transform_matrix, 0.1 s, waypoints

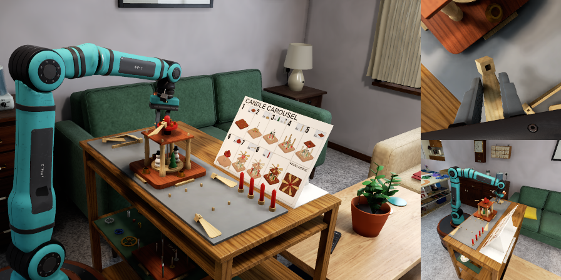R 633 144 133, -16 -1 -99, -90 42 14, 22. Base. Camera -205 -1133 675, 61 70 -36, 77 -64 4
matrix: -0.409 -0.899 -0.156 0.633 -0.909 0.416 -0.013 0.144 0.077 0.137 -0.988 0.133; gripper: 0.022
base: 0.000 0.000 0.000

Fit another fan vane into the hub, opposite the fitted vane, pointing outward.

matrix: -0.665 -0.707 -0.241 0.618 -0.746 0.624 0.232 0.094 -0.014 0.334 -0.942 0.202; gripper: 0.009
